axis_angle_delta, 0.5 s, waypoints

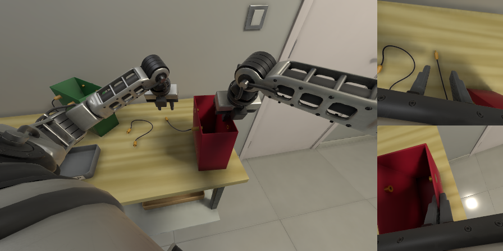R 487 144 159, 32 25 -91, 62 -79 0, 3. L 467 390 115, 34 23 -91, 56 -83 0, 40. Base. Head 33 44. Camera 109 45 474, 61 40 -69, 55 -84 0

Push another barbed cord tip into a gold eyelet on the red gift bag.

right position: 0.0 0.0 0.0; rotation: 0.74 0.66 -0.10 0.1; gripper: 0.0
left position: 2.8 3.3 -5.1; rotation: 0.01 -0.01 1.00 21.8
base: 0.0 0.0 0.0
head: -0.1 -0.1
